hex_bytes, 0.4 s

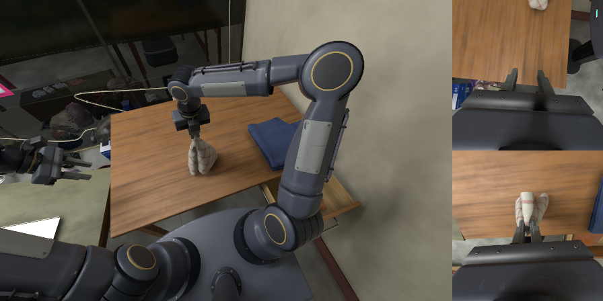R -116 486 381, -5 100 6, 93 3 35, 11. L -487 529 254, 51 83 21, 38 0 -93, 41. Base. Head -17 57. Camera 1505, 0 84 54, 100 0 0

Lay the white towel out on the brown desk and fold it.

93A8386917F29307F4F1493F79C8A386D8C276A9E7800800800800800
